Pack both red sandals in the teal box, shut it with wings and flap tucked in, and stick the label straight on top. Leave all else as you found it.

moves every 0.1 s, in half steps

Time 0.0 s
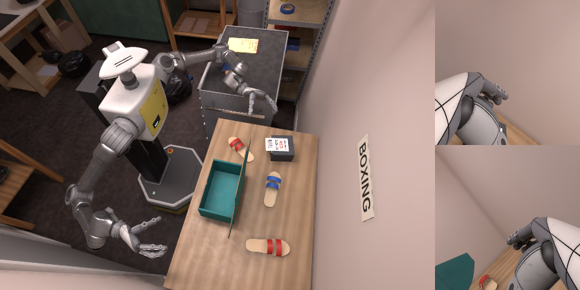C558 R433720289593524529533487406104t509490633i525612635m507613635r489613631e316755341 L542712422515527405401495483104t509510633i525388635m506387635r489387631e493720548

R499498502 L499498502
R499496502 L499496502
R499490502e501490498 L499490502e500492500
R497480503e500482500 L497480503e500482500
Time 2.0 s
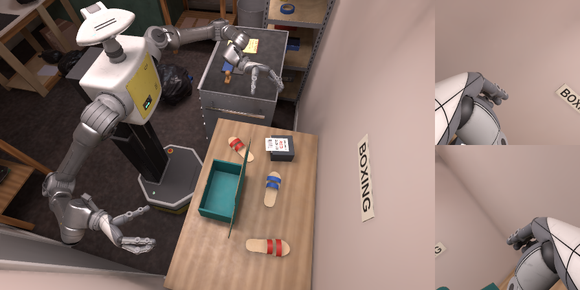C558 R433682289592524529533488406104t509490633i525612635m507613635r489613631e316719340 L542673422515527405401495483104t509510633i525388635m506387635r489387631e493683547

R497458503e500458500 L497458503e500460500
R497456503e501458498 L497456503e500458500
R497456503e501458498 L497456503e501458498
R499458502e501460498 L499458502e500460500
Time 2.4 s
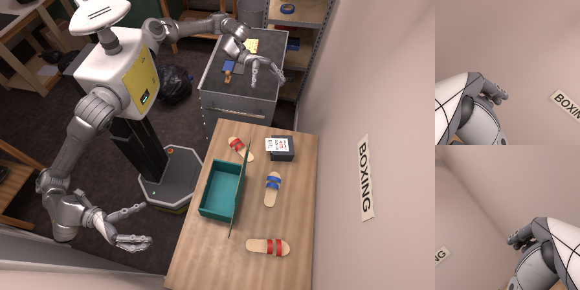C558 R433673289592524529533488406104t509490633i525612635m507613635r489613631e316710340 L542664422515527405401495483104t509510633i525388635m506387635r489387631e493674548

R499458502e501460498 L499460502e500460500
R497458503e501460498 L497458503e500460500
R497458503e500460500 L497458503e500460500
R496458502e500460500 L497458503e500460500
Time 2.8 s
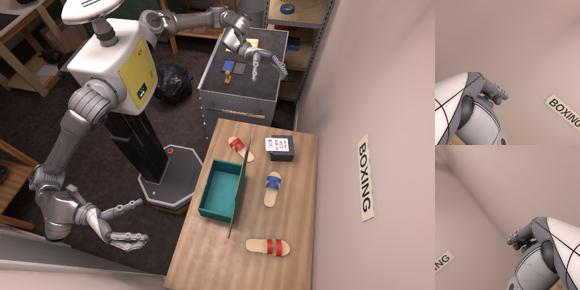C558 R433664289592524529533487406104t509490633i525612635m507613635r489613631e316701340 L542655422515527405401495483104t509510633i525388635m506387635r489387631e493665548

R497458500e501460498 L497458503e501460498
R499460502e501460498 L499460502e501462498
R499464504e503464503 L499464502e498464499
R497472503e505470507 L497472503e497470500
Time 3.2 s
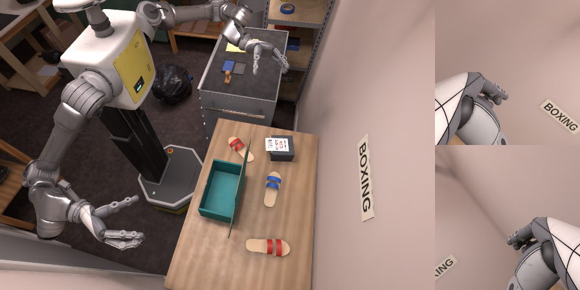C558 R433656289592524529533487406104t509490633i525612635m507613635r489613631e316692340 L542647422515527405401495483104t509510633i525388635m506387635r489387631e493657547

R497482503e503480503 L497482503e497480500
R497490503
R499496502
hold
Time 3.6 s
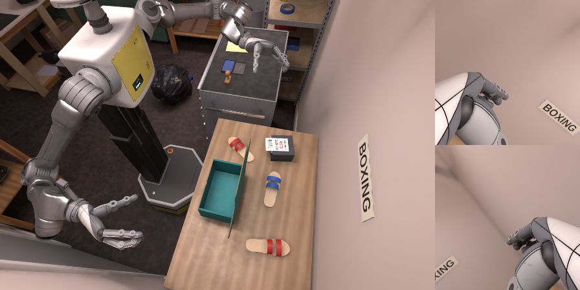C558 R433655289593524529533488406104t509490633i525612635m507613635r489613631e316690341 L542646422515527405401495483104t509510633i525388635m506387635r489387631e493655548

hold
hold
hold
R502494504503500497500
R510488506509498492500
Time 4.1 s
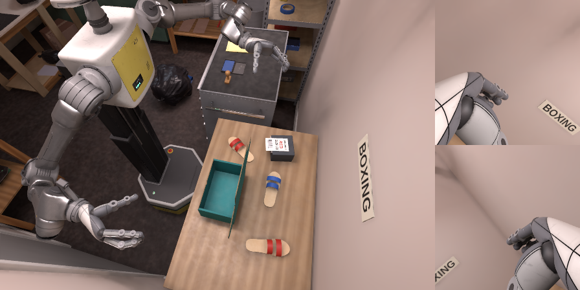C558 R433654290593522530533489406104t509490633i525612635m507613635r489613631e316690341 L542646422515527405401495483104t509510633i525388635m506387635r489387631e493654548

R525478508520494483500e517506483
R537464509532492472500e527506473
R549452511546488466500e537512466
R556444512560484459500e550514459
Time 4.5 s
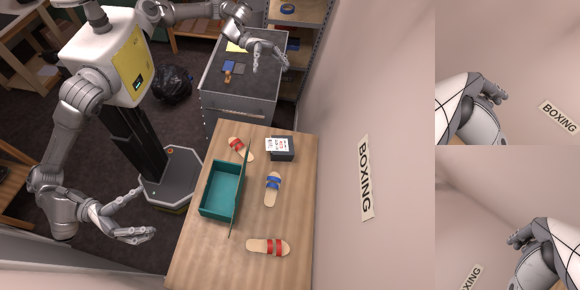C558 R441646291592498538538504408104t509490633i525612635m507613635r489613631e322692336 L542646422515527405402495483104t509510633i525388635m506387635r489387631e493654548

R562436509571480456500e558514452
R567434503583476453500e567512447
R572432497593470454500e574506443
R579438492603464455500e584504441
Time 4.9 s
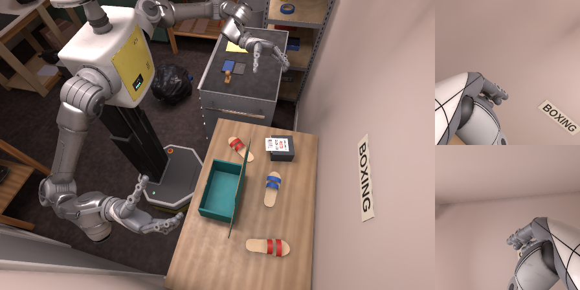C558 R458628291571437532566542437104t509490633i525612635m507613635r489613631e337694324 L542646422515527405402495483104t509510633i525388635m506387635r489387631e493654548

R589450493616458458500e591502442
R606470497628450466500e600496444
R622492503636444476500e606490446
R635514512637442487500
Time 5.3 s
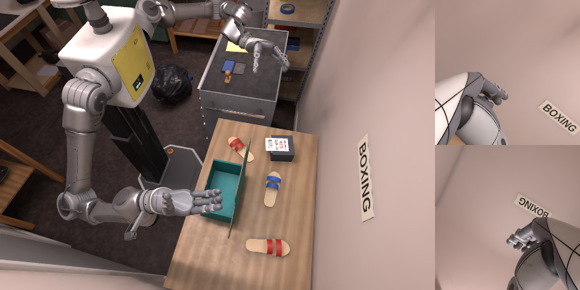C558 R478622288550414486587550506104t509490633i525612635m507613635r489613631e359695313 L542646422515527405402495483104t509510633i525388635m506387635r489387631e493654548

R642532523636444497500
R646550537634450508500
R639566550629456517500e595452453
R626578563619462525500e588446457
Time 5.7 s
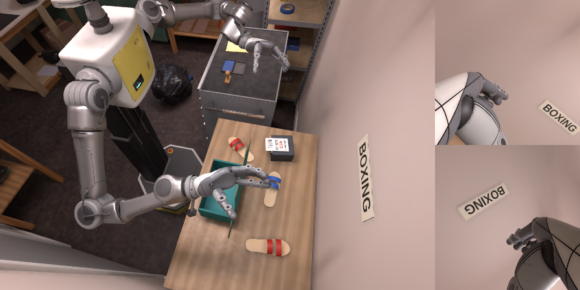C558 R514637294569465436568501573104t509490633i525612635m507613635r489613631e382690304 L542646422515527405402495483104t509510633i525388635m506387635r489387631e493654548

R609584569610470530500e580442464
R591586569600480535500e574440467
R571584565590488537500e568440472 L496498502
R551580558580496536500e558444476
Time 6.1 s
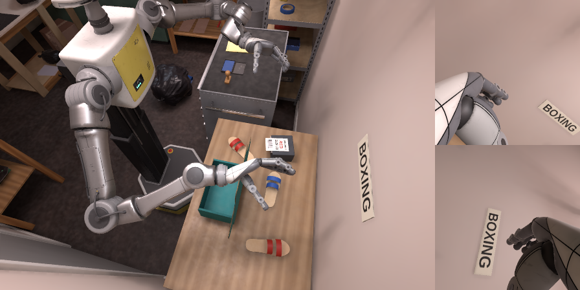C558 R534659308577529443564463567104t509490633i525612635m507613635r489613631e398679298 L542646422515527405402495483104t509510633i525388635m506387635r489387631e493654548

R536570547566502534500e548448481
R522560538553504531500e542454486
R512548529543506524500e532460488
R506534521531506519500e525472493
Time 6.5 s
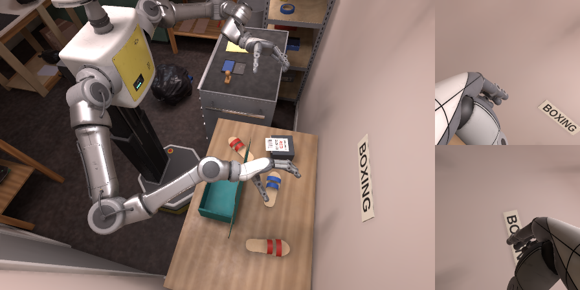C558 R538673316565563457575455548104t509490633i525612635m507613635r489613631e406670295 L542646422515527405402495483104t509510633i525388635m506387635r489387631e493654548

R502520513519504512500e518484497
R499508507509502505500
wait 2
R497498503
hold
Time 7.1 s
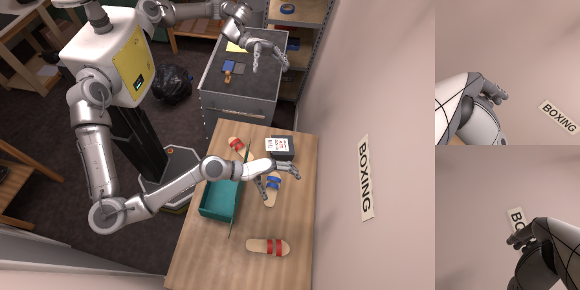C558 R539676317562568460578455544104t509490633i525612635m507613635r489613631e407668295 L542646422515527405401495483104t509510633i525388635m506387635r489387631e493654548

Re508528515
R499496502e513560533
Re517578547
Re521580555
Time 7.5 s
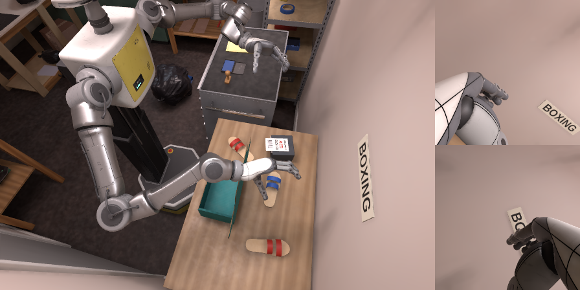C558 R539675317562568461577455544104t509490633i525612635m507613635r489613631e409679300 L542646422515527405401495483104t509510633i525388635m506387635r489387631e493654548

Re524580564
Re530578572
Re536574580
Re541568587
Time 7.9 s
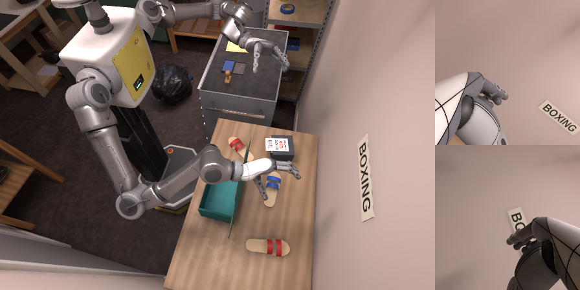C558 R539675317562568461577455545104t509490633i525612635m507613635r489613631e414695315 L542646422515527405401495483104t509510633i525388635m506387635r489387631e493654548

Re546558591
Re549550596
R497498500e538530568
Re519510530
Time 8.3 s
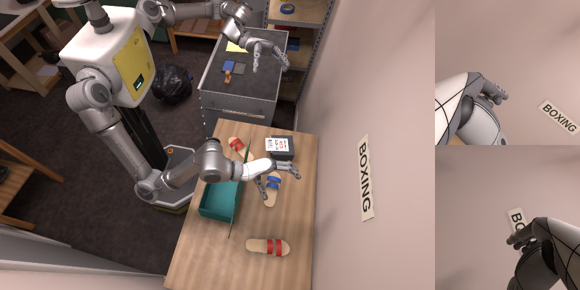C558 R539676317562568461577455545104t509490633i525612635m507613635r489613631e422706332 L542646422515527405402495483104t509510633i525388635m506387635r489387631e493654548

hold
hold
R497498500
B500499501
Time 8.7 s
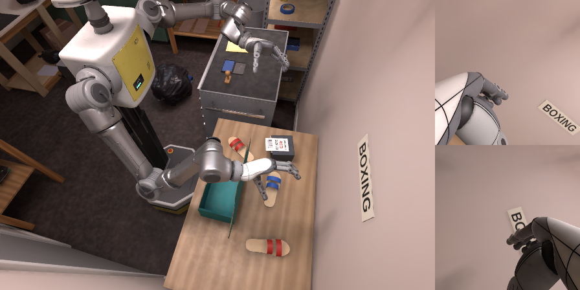C558 R539676317562568460578455544104t509490633i525612635m507613635r489613631e422706333 L542646422515527405401495483104t509510633i525388635m506387635r489387631e493654548

B498494503
B494486509
B489476515
B485466520
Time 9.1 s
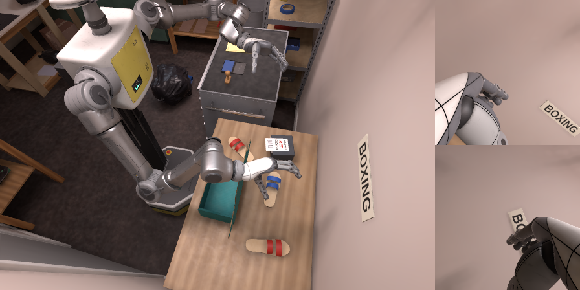C558 R539676317563568462577456547104t509490633i525612635m507613635r489613631e421706329 L540647423517527405402495481104t509510633i525388635m506387635r489387631e486654546

B482457525
B480451529
B478445533
B477441536
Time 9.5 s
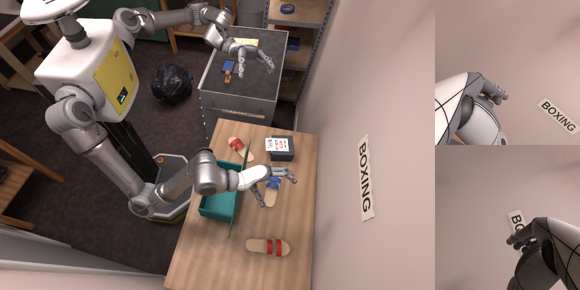C558 R535675312566568467572455553104t509490633i525612635m507613635r489613631e418706315 L526646417525527407404496473104t509510633i525388635m506387635r489387631e464654536

B476439537
B476439536
B475439537
B476442535
